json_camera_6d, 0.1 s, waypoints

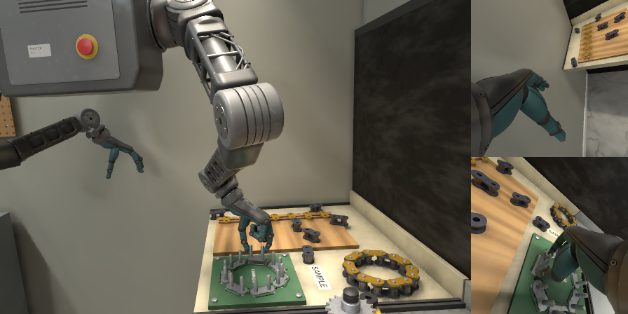R 57 243 870, 2 100 8, 98 0 -22, 23, tips 15 21 124, 15 72 125, 6 45 63, -10 43 56. L -397 56 1161, 6 98 18, -79 15 -59, 96, tips 15 12 123, 21 -106 124, 4 -106 125, -13 -107 122. Base. Camera 456, -5 -98 -18
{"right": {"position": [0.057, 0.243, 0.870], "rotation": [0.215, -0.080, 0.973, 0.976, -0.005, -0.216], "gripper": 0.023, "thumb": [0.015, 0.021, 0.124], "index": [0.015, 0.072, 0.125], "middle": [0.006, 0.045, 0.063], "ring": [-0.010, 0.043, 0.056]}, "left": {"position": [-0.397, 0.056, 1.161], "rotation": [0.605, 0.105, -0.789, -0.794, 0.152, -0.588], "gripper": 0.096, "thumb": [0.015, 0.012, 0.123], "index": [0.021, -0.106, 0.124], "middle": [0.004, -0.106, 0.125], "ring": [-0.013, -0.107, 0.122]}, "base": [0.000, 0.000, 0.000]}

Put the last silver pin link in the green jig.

{"right": {"position": [0.059, 0.245, 0.872], "rotation": [0.216, -0.080, 0.973, 0.976, -0.004, -0.217], "gripper": 0.008, "thumb": [0.015, 0.032, 0.122], "index": [0.016, 0.061, 0.123], "middle": [0.006, 0.045, 0.063], "ring": [-0.010, 0.042, 0.056]}, "left": {"position": [-0.398, 0.055, 1.161], "rotation": [0.616, 0.107, -0.780, -0.785, 0.158, -0.598], "gripper": 0.096, "thumb": [0.015, 0.012, 0.123], "index": [0.021, -0.106, 0.124], "middle": [0.004, -0.106, 0.125], "ring": [-0.013, -0.107, 0.122]}, "base": [0.000, 0.000, 0.000]}
